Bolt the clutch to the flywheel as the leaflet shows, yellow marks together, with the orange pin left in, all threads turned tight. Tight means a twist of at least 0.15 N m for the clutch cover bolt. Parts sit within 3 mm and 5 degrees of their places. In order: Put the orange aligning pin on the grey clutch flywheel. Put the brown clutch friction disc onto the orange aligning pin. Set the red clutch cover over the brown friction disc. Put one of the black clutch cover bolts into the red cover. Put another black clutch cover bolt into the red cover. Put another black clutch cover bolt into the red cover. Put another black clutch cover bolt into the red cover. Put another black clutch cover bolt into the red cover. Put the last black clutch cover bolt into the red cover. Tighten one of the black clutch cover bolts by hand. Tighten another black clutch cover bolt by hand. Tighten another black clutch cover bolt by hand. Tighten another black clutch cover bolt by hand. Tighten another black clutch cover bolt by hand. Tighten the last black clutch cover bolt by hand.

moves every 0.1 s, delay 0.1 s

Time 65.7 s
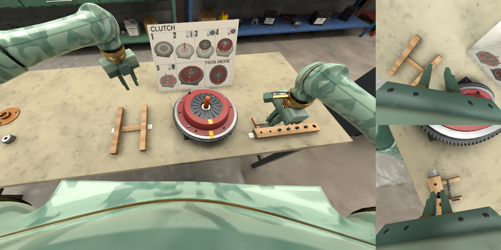C561 R577608315500600500487500599012e624566265 L440597349500600500580500560030e391540296

R440487500e471503544
R439494498e467506541
R438498497e462505540
R437499497e458503540
R437499498e454501537
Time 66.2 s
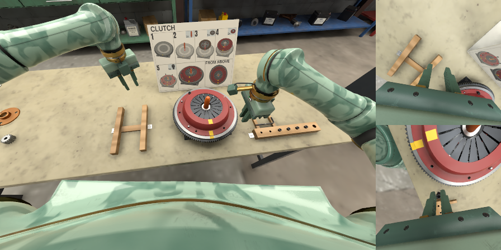C561 R549604315500600500487500599012e610567283 L440597349500600500580500560030e391540296

R438499500e451500533
R439498505e448500529
R439499510e444501525
R440498517e442501520
R442498523501500501500e442500514
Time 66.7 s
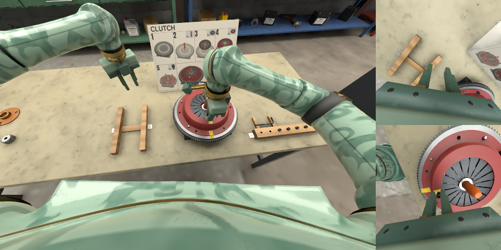C561 R516603316501600499487501599012e584567300 L440597349500600500580500560030e391540296

R446499526e443501509
R451500527e446502504
R462507522e457507498
R474514516e469511493
R487520509e483516491
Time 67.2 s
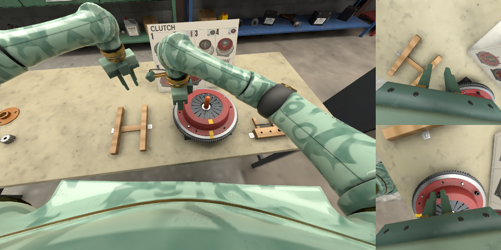C561 R490603328501600499487501599012e555566304 L440597349500600500580500560030e391539296

R496521503e493517491
R501514500
hold
R501501500
hold
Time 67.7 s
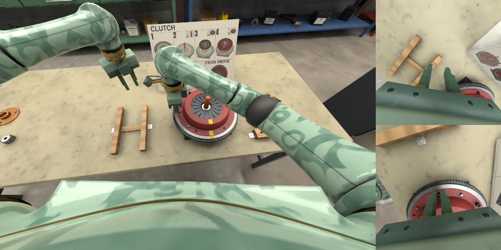C561 R486611330500600500487500599012e550572301 L440597349500600500580500560030e391540296

hold
hold
R501500500
R503502501
R504503501
R504504500
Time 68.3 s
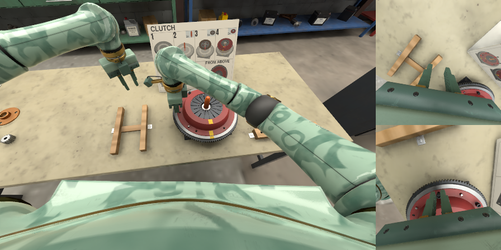C561 R487612331500600500487500599012e551573301 L440597349500600500580500560030e391540296

R503504500
R502505500
R501505500
R501505500
R500505499
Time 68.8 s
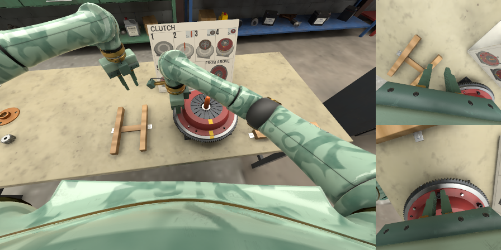C561 R488614331500600500487500599012e552574300 L440597349500600500580500560030e391540296

R500505499
R500499500
hold
hold
hold
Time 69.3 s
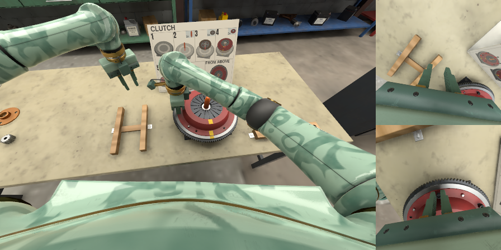C561 R488615331500600500487500599012e552574300 L440597349500600500580500560030e391540296

hold
hold
R500499500500500500510
R500499500500500500509
hold
R500500499
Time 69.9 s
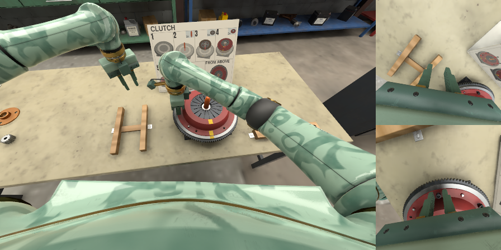C561 R488615331500600500487500599021e552574300 L440597349500600500580500560030e391540296

R500494499
R501483499
R506476496500499500503
R517479488500495500500
R530487481500491500505
R543494474500488500500e547503497
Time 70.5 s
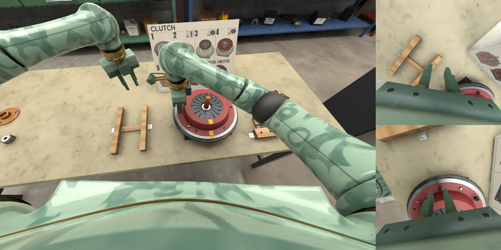C561 R491607329500600500485500599024e557570303 L440597349500600500580500560030e391540296

R551499471499486499500e553506491
R556502471499484499500e556506485
R558501477499484499500e558500482
R561501483499484499500e559496478
R562501490499484499500
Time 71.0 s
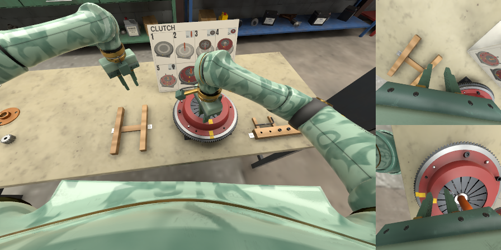C561 R517606317499600501460499592029e584572298 L440597349500600500580500560030e391540296

R562502496499484499500
R563502499499484499500
R563501500499484499500e541503461
R563501501499484499500e536503459
R563501501499485499500e532501459
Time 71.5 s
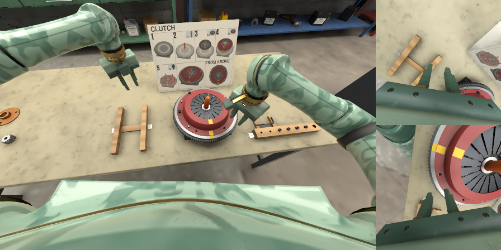C561 R549606315499600501436499577029e610572281 L440597349500600500580500560030e391540296

R564502501500485499500
R563504501500484499500
R562508500500484499500e518501461
R560515496500484499500e512507460
R554522494500486499500e506512463
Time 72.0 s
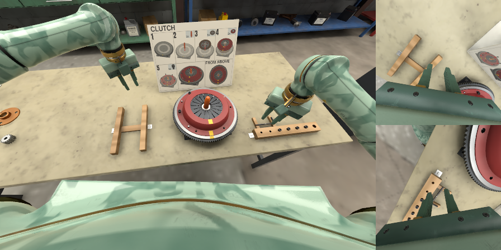C561 R584609316499600500416499554029e624573256 L440597349500600500580500560030e391540296

R545525494500488499500
R532525495500491499500
R517524496
R506519498
R501510499
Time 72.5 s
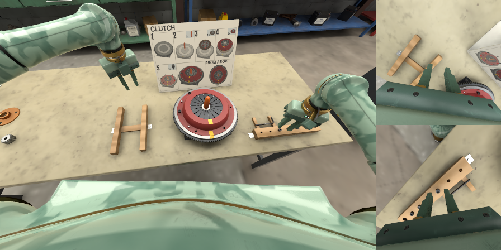C561 R601620313499600500408499539029e624578246 L440597349500600500580500560030e391540296

hold
hold
hold
hold
R500505500500499500500
R500510500e493511498
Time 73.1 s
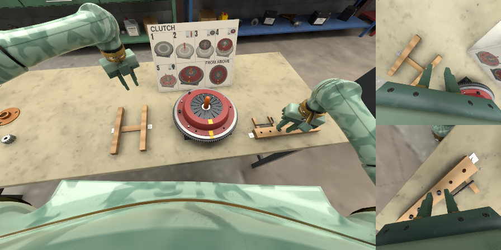C561 R601622313500600500408500540029e623580246 L440597349500600500580500560030e391540296

R500512500
R500509500500500500471
R500505500
hold
hold
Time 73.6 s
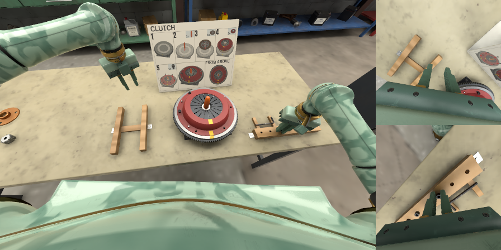C561 R602627314500600500408500539012e620584245 L440597349500600500580500560030e391540296

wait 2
R499499499
R499490499
R498478499
R493471499
R484469498
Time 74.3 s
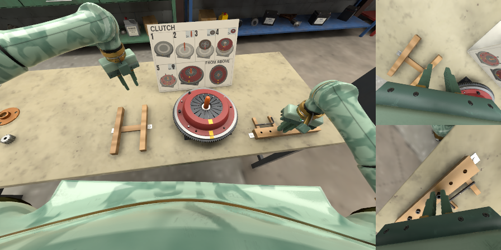C561 R601622313500600500408500539012e622581246 L440597349500600500580500560030e391540296

R471468498
R460467497e504482523
R450471495e498488529
R443478495e492492535
R439487495e485498540
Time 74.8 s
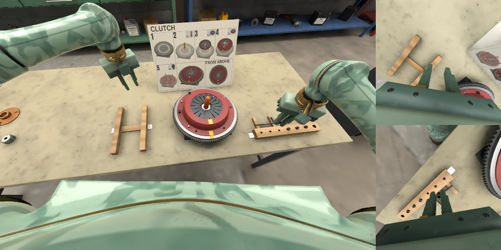C561 R585607312501600500408500539012e626571256 L440597349500600500580500560030e391540296

R437494495e478503541
R437498494e472504542
R436498494e469497545
R436498494
R436498495
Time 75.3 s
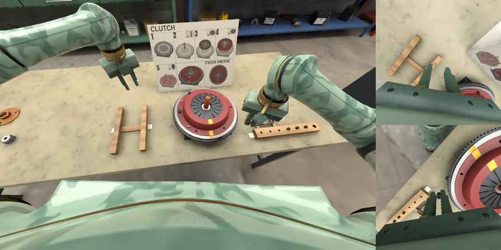C561 R553603309501600500408501539012e614570278 L440597349500600500580500560030e391540296

R436498495
R437498494e448500535
R438498494e445501530
R442500495e447501523
R454507496e457507512
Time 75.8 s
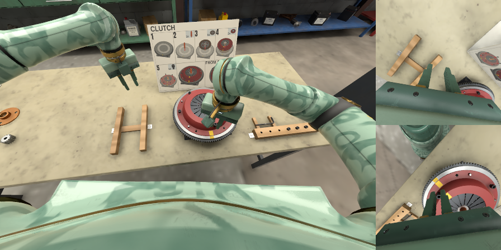C561 R518603306501600500408501539012e583568300 L440597349500600500580500560030e391539296

R468514497501500501500e469515502
R483519498e483520494
R493519500e493520490
R498513500
R500505499
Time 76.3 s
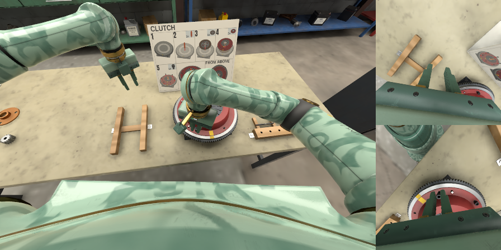C561 R506611305500600500408500539012e575576298 L440597349500600500580500560030e391540296

hold
hold
hold
R500501501
R501502502
R502503503
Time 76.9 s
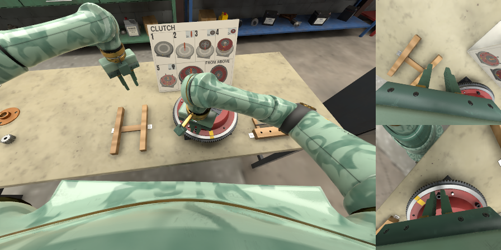C561 R506612305500600500408500539012e575577297 L440597349500600500580500560030e391540296

R503504503
R502505502
R501505501
R500504500
R500504500
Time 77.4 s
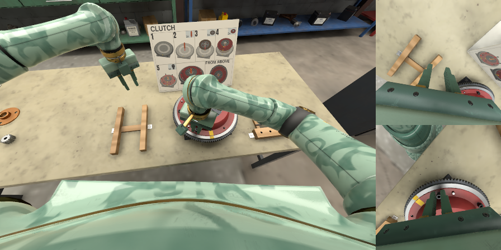C561 R507614306500600500408500539012e576578296 L440597349500600500580500560030e391540296

R500505499
R500505499
R500499499
hold
hold
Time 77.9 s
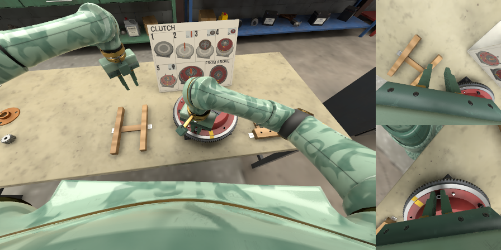C561 R507615307500600501408500539012e576579296 L440597349500600500580500560030e391540296

hold
hold
hold
R500500499500500500510
R500500499500500500509
hold
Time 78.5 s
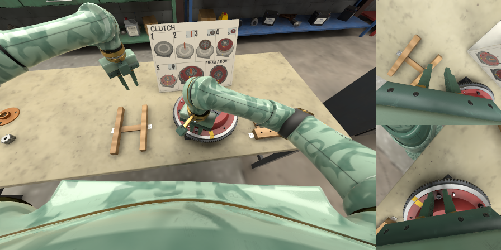C561 R507615306500600500408500539021e576579295 L440597349500600500580500560030e391540296

hold
R500496500
R501484499
R506476500
R519478501
R534485502499500500503e531488497
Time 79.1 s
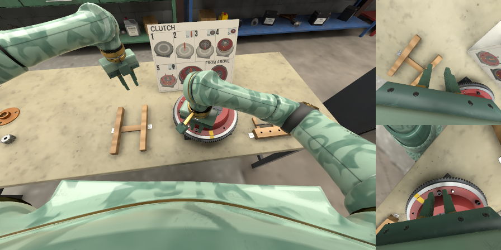C561 R508610307500600501408499539021e577574298 L440597349500600500580500560030e391540296

R548493504e543496485
R558498505e550500475
R562500505e551501469
R563501505500500499504e549500465
R563501505e546499461
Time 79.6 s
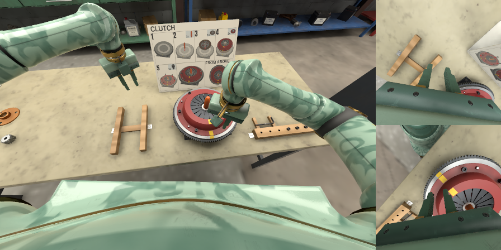C561 R532606309499600500408499539024e599572290 L440597349500600500580500560030e391540296

R563501505e541497459
R564501505e537495458
R565501505e533493458
R564501506e528492460
R563502506500500500503e523491463
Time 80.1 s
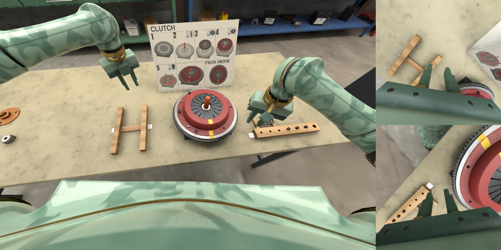C561 R565606312499600500408499539028e620570269 L440597349500600500580500560030e391540296

R562503505e519490466
R562506505e515491470
R560514505e509496474
R556521504e504503479
R547524503
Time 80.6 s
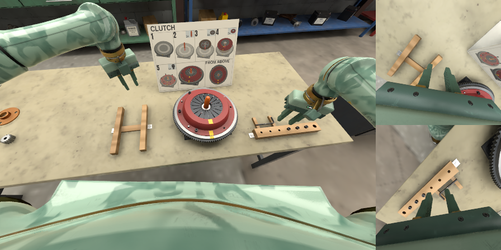C561 R598609315499600500408499539031e629566252 L440597349500600500580500560030e391540296

R535525503500501499500
R519524502
R506521501
R500512500
hold
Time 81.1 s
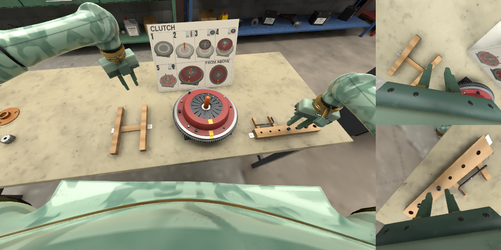C561 R613622317499600500408500539031e628571246 L440597349500600500580500560030e391539296

R499500499
hold
hold
R500504500
R499509500
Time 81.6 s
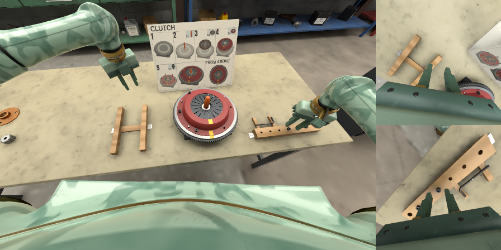C561 R613622317500600500408500539031e628571246 L440597349500600500580500560030e391539296

R499511500
R499509500500499500469
R500505500
R500502500
hold
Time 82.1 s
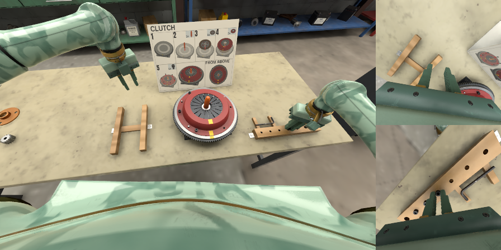C561 R613627317500600500408500539012e627574246 L440597349500600500580500560030e391539296

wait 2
R500499500
R500489500
R498477501
R491470504
R482471509e500493515
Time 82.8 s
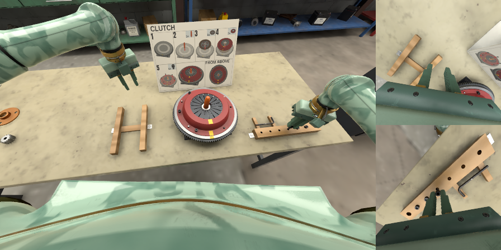C561 R611619318500600500408500539012e628570248 L440596349500600500580500560030e391539296

R470472516e494498526
R459473522e489499536
R451478527e483501543
R447485529e476504546
R444493530e470506546
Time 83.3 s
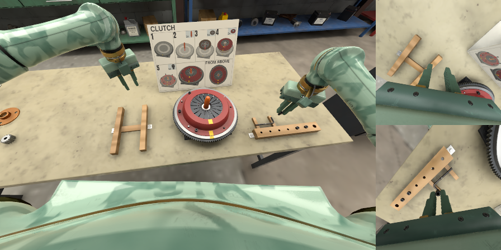C561 R593608328500600499408500539012e624569262 L440597349500600500580500560030e391540296

R443496531e466506544
R443498531501500500500e462505543
R443498530e458504540
R443499530
R443499530
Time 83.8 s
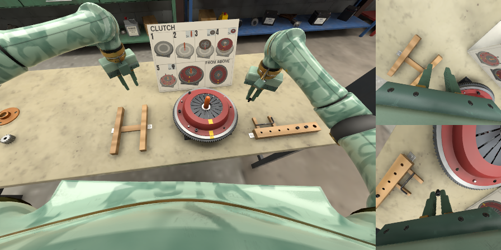C561 R560606345500600499408501539012e600571289 L440597349500600500580500560030e391539296

R444499530
R444499530
R449500527
R457502523e451497514
R473510514
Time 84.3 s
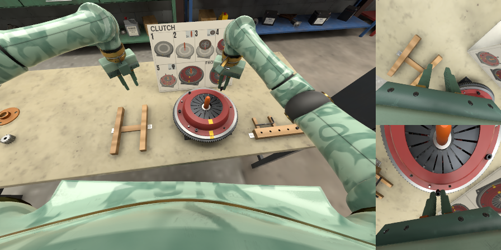C561 R535606359501600499408501539012e578568301 L440597349500600500580500560030e391539296

R488517505
R498515501
hold
hold
hold
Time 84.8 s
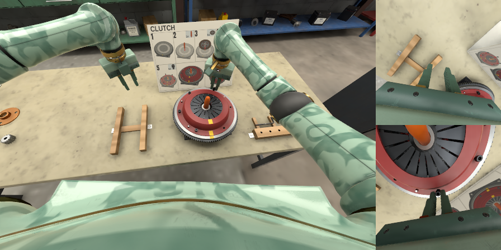C561 R530611362500600500408500539012e568570302 L440597349500600500580500560030e391540296

hold
hold
R501500500
R501502502
R501503503
R500504503
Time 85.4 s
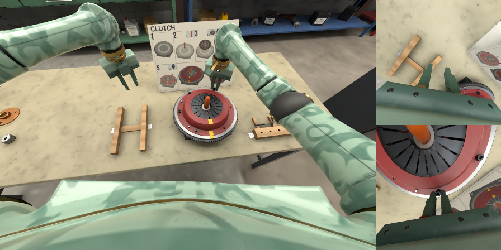C561 R530612362500600500408500539012e568570302 L440597349500600500580500560030e391540296

R501504502
R500505501
R500505500
R500505500
R500504499
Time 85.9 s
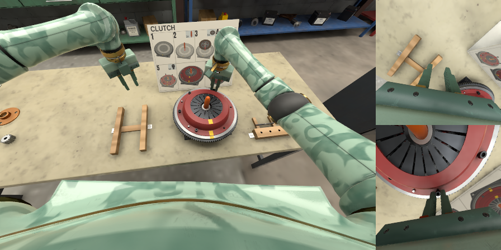C561 R531615363500600500408500539012e567571302 L440597349500600500580500560030e391540296

R500504499
R500504499
R500499499
hold
hold
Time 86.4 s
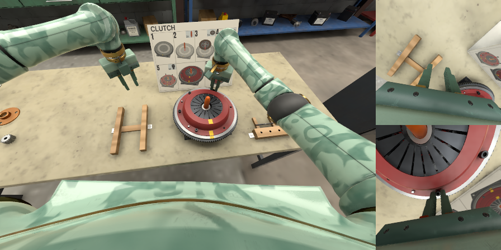C561 R530615363500600500408500539012e567571302 L440597349500600500580500560030e391540296

hold
hold
hold
R500499499500500500510
R500499499500500500509
hold
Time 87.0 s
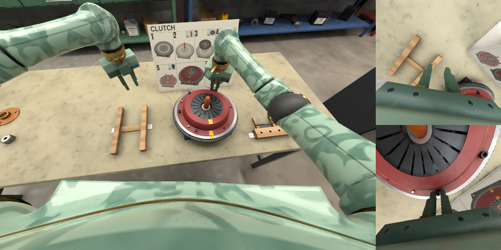C561 R530615363500600500408500539022e567571302 L440597349500600500580500560030e391540296

hold
hold
R502490499
R505479497500501500500
R519479490500506500500
R536490482500512500504
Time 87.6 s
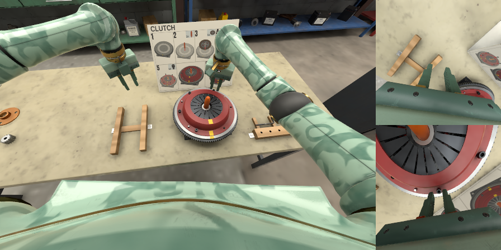C561 R531611363500600500408500539021e569570302 L440597349500600500580500560030e391540296

R551498475500516500500
R558501471499518500500
R560502469499519500500
R560502469499520500504
R560501469499519500500e549498464
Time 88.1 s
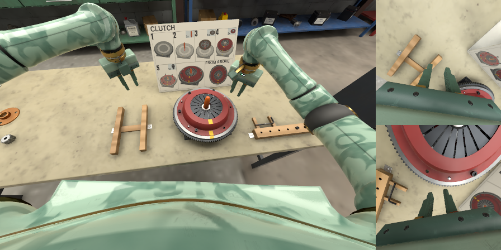C561 R556609351500600501422499563025e595572292 L440597349500600500580500560030e391540296

R560501469499519501500
R560501469499519501500
R560501469499519500500
R560502469499519500500
R560502470499520500500e531485455
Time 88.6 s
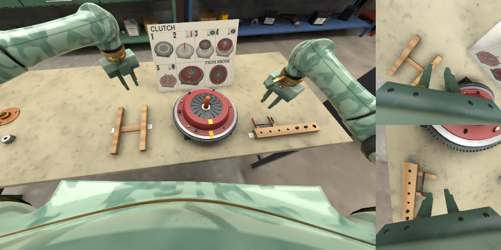C561 R590609334500600501451499587029e622567267 L440597349500600500580500560030e391540296

R559506470499520500500e525485458
R557512471499519500500
R551517474499517500500
R543519478500515500500
R527521486500509500500
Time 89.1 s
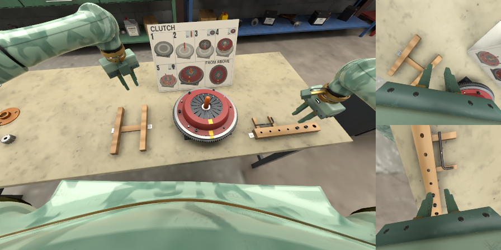C561 R617614321500600500480500598029e632560250 L440597349500600500580500560030e391540296

R512522494500504499500
R503516498
R500507499
hold
hold
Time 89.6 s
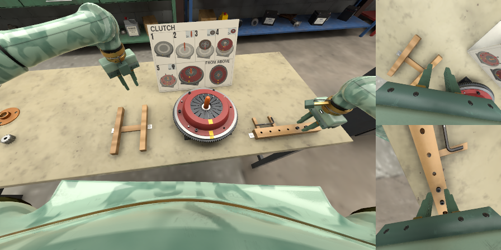C561 R624623317500600500488500599029e633560246 L440597349500600500580500560030e391540296

hold
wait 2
R500504501
R500509502500499500500
R500510501
R500508500500500500471
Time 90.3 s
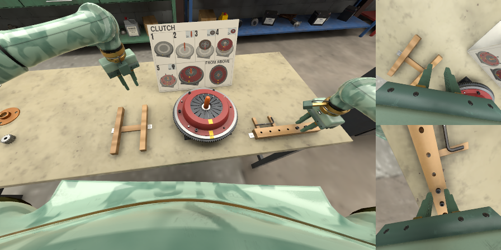C561 R624625318500600500488500599029e632561246 L440597349500600500580500560030e391540296

R500505500
R500502500
hold
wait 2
R500499499
R500489499
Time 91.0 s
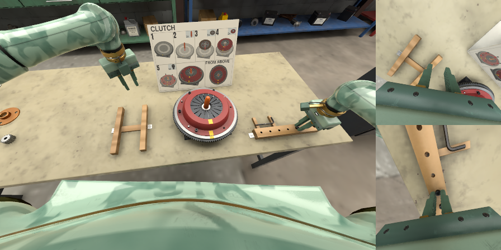C561 R624627318500600500488500599012e632563247 L440597349500600500580500560030e391540296

R498477500
R490470503
R480471505
R466471509
R455473512
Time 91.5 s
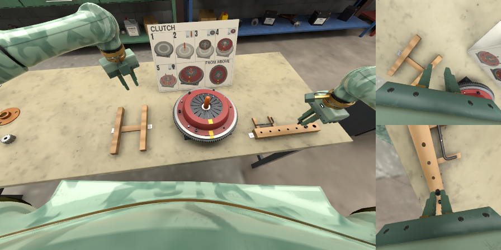C561 R616613320500600500488500599012e632559250 L440597349500600500580500560030e391540296

R446478515
R441486516
R438492517
R438496517
R438498517e470514540
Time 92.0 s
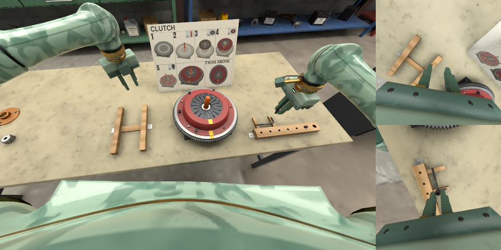C561 R586607328500600500488500599012e623564268 L440597349500600500580500560030e391540296

R437498517e466512541
R438498517e464508540
R440499516
R446501515
R456504512
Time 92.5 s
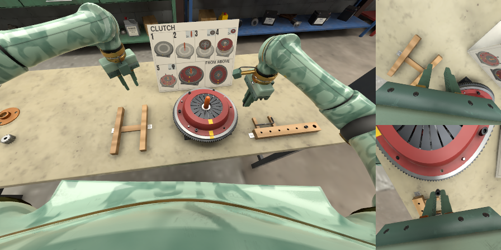C561 R554606337501600500488501599012e604568288 L440597349500600500580500560030e391540296

R473511507
R490517502
R499513499
R501505499
hold
